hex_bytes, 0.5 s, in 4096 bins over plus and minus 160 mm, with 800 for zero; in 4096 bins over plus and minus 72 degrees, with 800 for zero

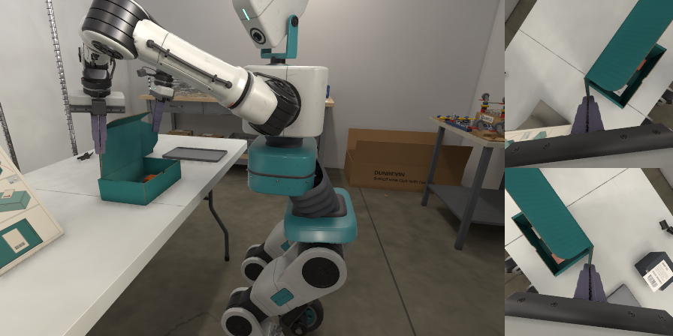R -374 230 1096, -24 97 -6, -55 -8 83, 2. L -440 230 801, -19 97 16, 85 8 52, 2. Base. Camera 1157, 1 33 94, 100 -2 0

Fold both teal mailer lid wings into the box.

7F764884472B878B44F9E7F59B18428C887F4BFF9F800800800
